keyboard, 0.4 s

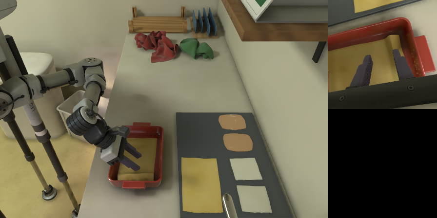R -92 669 530, 63 78 -2, -3 0 -100, 40. Base. Camera 1604, 0 65 76, 100 0 0

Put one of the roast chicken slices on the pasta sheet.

> a1 r30 w4
